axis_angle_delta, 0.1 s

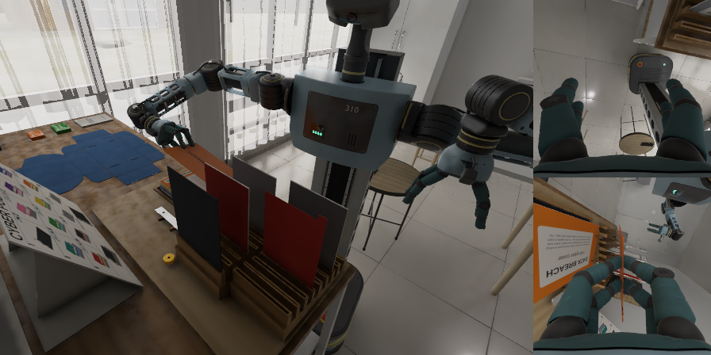R 312 -405 168, 3 98 -21, -24 21 95, 0, tips 18 -5 130, 19 6 130, -19 5 130, -19 -5 130. L 273 298 234, 0 0 -100, 0 -100 0, 112, tips 19 66 131, 19 -66 131, -19 -66 131, -19 66 131. Base. Camera 854 209 576, -72 -42 -55, -53 85 5

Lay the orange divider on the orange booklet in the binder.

right position: 0.5 -1.3 -2.0; rotation: 0.56 0.66 -0.51 11.4; thumb: 0.0 2.2 -1.3; index: 0.0 -3.2 -2.4; middle: 0.0 -3.3 -2.5; ring: 0.0 3.1 -2.3
left position: 0.0 0.0 0.0
base: 0.0 0.0 0.0
